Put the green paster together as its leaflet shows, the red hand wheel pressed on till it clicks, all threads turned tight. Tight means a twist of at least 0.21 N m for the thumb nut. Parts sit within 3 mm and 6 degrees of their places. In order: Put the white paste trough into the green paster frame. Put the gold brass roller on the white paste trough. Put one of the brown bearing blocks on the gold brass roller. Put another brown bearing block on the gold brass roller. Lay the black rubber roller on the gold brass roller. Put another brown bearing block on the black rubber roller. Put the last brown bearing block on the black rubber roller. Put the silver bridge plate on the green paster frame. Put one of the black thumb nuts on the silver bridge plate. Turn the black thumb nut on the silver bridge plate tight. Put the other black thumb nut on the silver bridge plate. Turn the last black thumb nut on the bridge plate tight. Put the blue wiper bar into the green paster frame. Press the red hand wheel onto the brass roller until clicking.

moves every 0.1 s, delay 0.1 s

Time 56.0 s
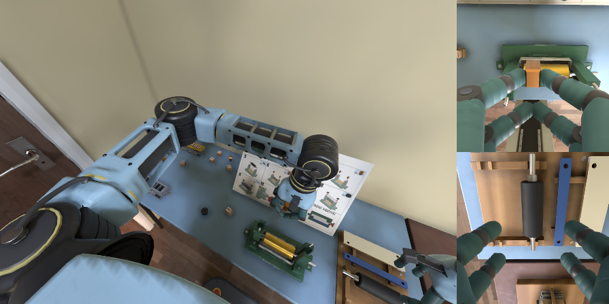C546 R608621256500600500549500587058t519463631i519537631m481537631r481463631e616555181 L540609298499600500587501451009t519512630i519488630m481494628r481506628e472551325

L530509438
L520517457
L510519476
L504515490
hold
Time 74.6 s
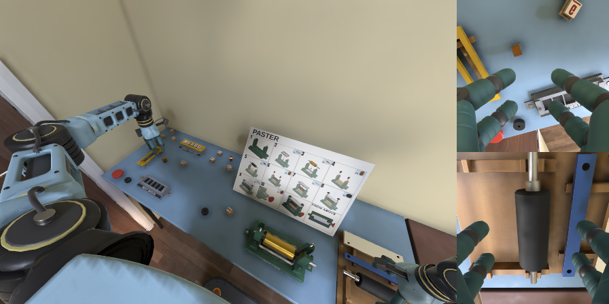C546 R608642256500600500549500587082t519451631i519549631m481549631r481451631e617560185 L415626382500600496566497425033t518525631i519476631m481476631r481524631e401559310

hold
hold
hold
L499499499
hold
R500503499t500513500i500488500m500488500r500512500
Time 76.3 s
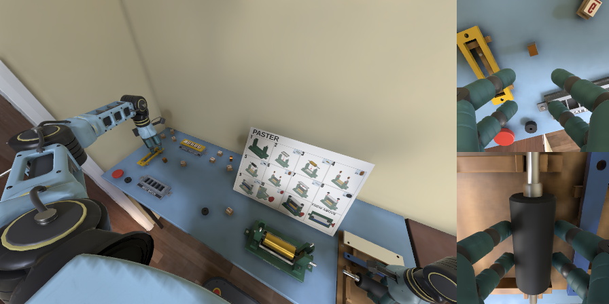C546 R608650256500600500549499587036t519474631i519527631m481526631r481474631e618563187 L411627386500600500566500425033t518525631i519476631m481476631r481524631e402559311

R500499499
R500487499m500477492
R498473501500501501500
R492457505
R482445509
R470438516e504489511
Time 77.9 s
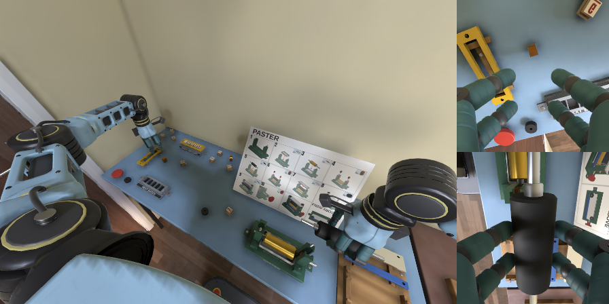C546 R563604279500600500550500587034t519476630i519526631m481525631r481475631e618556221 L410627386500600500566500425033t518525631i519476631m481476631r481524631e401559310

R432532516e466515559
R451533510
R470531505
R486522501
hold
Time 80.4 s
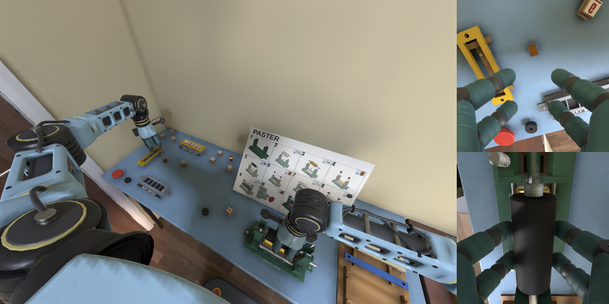C546 R541635284500600500548500588034t519476630i519526631m481525631r481475631e605571242 L411627386500600500566500425033t518525631i519476631m481476631r481524631e402559310

hold
hold
hold
Rt500511497i500482495m500482495r500516495 L501509498t500505500i500494501m500494501r500506500
Rt500504499i500494499m500494499r500506499 L501520498t500512500i500488501m500487501r500512500
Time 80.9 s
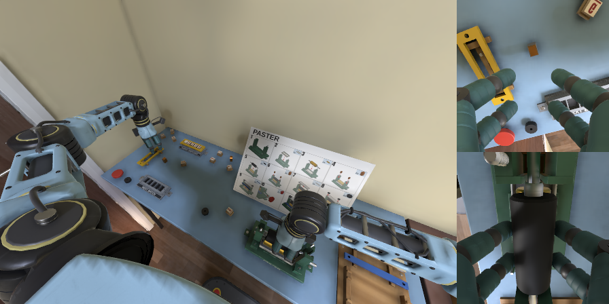C547 R541636284500600500548500588034t519476630i519526631m481525631r481475631e605572242 L411627386500600500566500425033t518525631i519476631m481476631r481524631e402559310

Rt500499500i500501500m500501500r500499500 L502534497i500489500m500488500
R501497499t500497500i500503500m500503500r500497500 L502541497
R501486499t500495500i500505500m500505500r500495500 L502539497
R501472499t500488500i500511500m500511500r500488500e502485504 L501532498501500501500i500498500e509508505
R502454499t500490500i500509500m500509500r500490500 L500519498
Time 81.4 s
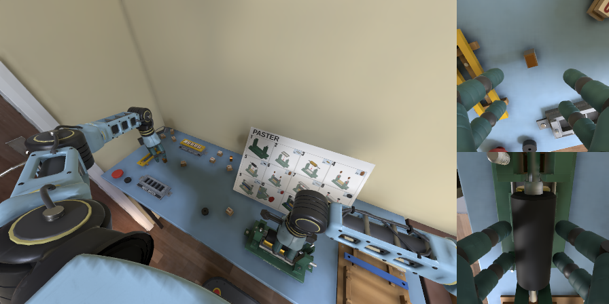C546 R541634284500600500548500588042t519471631i519530631m481530631r481471631e605571242 L411641385501600500566499425056t518536631i519464631m481464631r481536631e404563312

R508442499i500506500m500506500r500493500
R527444497i500502500
R549453496 L500500498
R568469496 L501499498
R579482496
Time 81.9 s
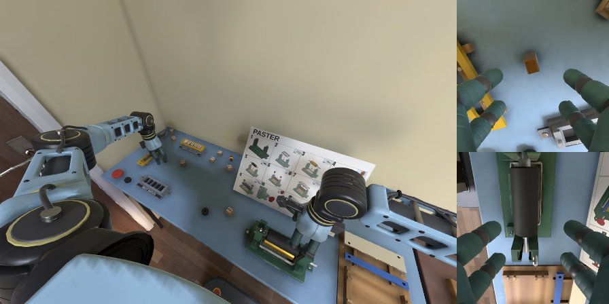C547 R551614284499600501548500588058t519463631i519537631m481537631r481463631e610562238 L411644385500600500566500425057t518537631i519464631m481464631r481536631e405564313

R584496496
R585508496e517496447
R585517496e512498452
R585523496e508499459
R585526496500501499500
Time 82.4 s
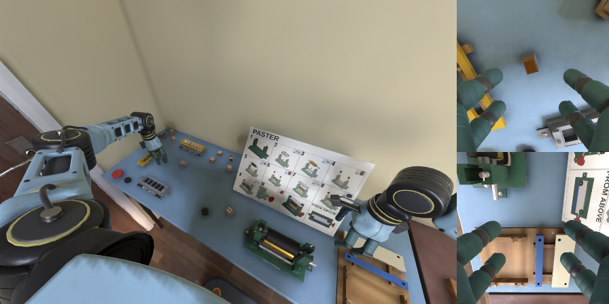C546 R583615283499600500548500588058t519463631i519537631m481537631r481463631e619559217 L411645385500600500566500425057t518537631i519464631m481464631r481536631e405564313

R584527496
R581526496
R575525496
R560520496
R543515497500500498500
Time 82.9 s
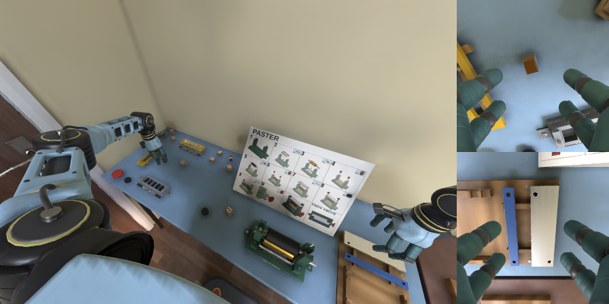C546 R611624282498600500549501587058t519463631i519537631m481537631r481463631e620560206 L411644385500600500566500425057t518537631i519464631m481464631r481536631e405564313

R525509498
R512504498
hold
hold
hold
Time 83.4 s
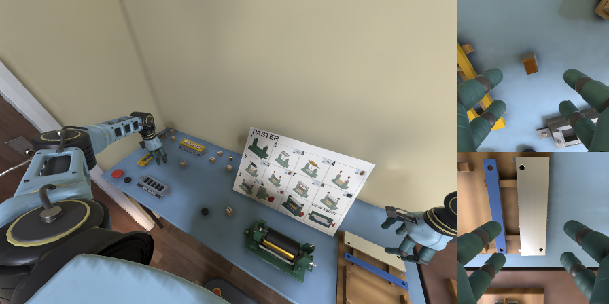C546 R622627282500600500549500587058t519463631i519537631m481537631r481463631e620561206 L411644385500600500566500425057t518537631i519464631m481464631r481536631e405564313

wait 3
L501499499
R500500499 L502498498
hold
hold
L500499499
hold
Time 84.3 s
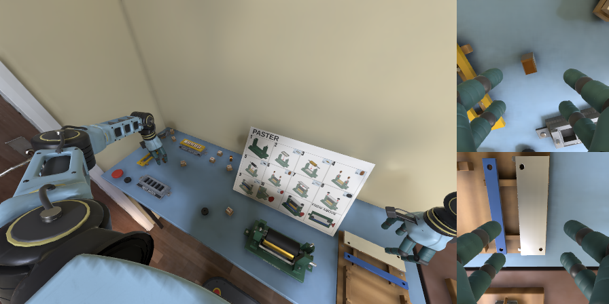C546 R622628282500600500549500587058t519463631i519537631m481537631r481463631e620561206 L411644385500600500566500425057t518537631i519464631m481464631r481536631e405563313

hold
L501503499500490499500
L501506499500482499500
L501506499500482500500
hold
L501501499500495500500
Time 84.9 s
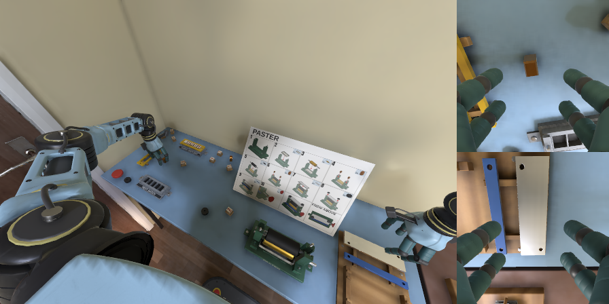C546 R622628282500600500549500587058t519463631i519537631m481537631r481463631e620561206 L411646385500600500575500434057t518537631i519464631m481463631r481536631e405564313

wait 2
L500499499
hold
L500501499500497500500t500488500i500512500m500512500r500488500
L500505499501491500500
L500509499501488500500t500488500i500512500m500512500r500488500
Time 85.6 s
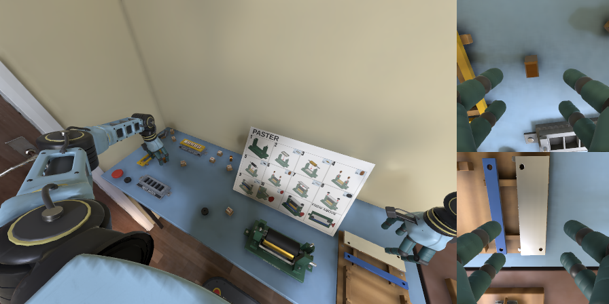C546 R622628282500600500549500587058t519463631i519537631m481537631r481463631e620561206 L412646385500600500578500438057t518536631i519464631m481464631r481536631e406565313

L500511498t500487500i500513500m500512500r500487500
L500511498t500487500i500513500m500512500r500487500
L500509498t500491500i500512500m500512500r500488500
L500506499t500494500i500506500m500506500r500494500
Li500504500m500505500r500496500
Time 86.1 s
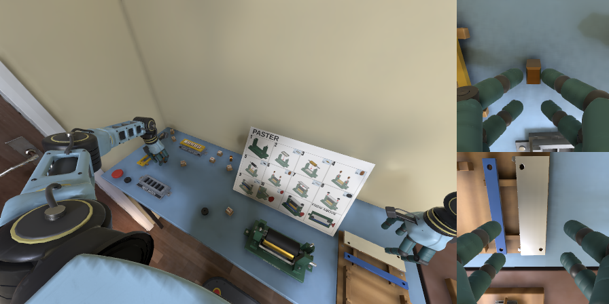C546 R622627282500600500549500587058t519463631i519537631m481537631r481463631e620561206 L412650385500600500584500447016t518515632i519483632m481482631r481516632e407566314

Lt500494498i500508497m500506498r500493497
Lt500490495i500515493m500512494r500487494
Li500514494m500510495r500489495
Lt500494497i500510495m500503498r500496498
L500497499t500493497i500512495m500504498r500496498
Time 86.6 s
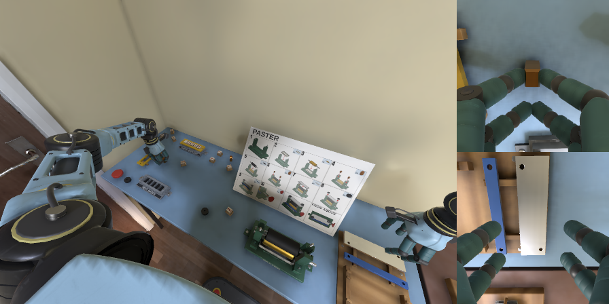C546 R622628282500600500549500587058t519463631i519537631m481537631r481463631e620561206 L412651385500600501585500447009t518512631i519487631m481493629r481505629e407567314

L502486497t500490496i500517492m500508496r500492496
L506473495499499501500t500488495i500519491m500511495r500490494
L518464485r500489495
L532461475t500487494i500520490m500512494r500489494
R500500499 L547466463
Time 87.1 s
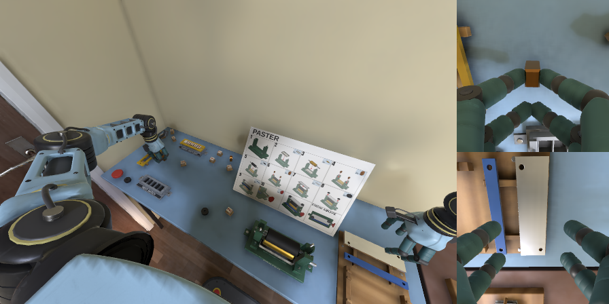C546 R622627281500600500549500587058t519463631i519537631m481537631r481463631e620561205 L414645384500600500585500447009t518512631i519487631m481493628r481505628e404564312

L558471455500499500500
L564475450
L567476448
L568477447
L567477447
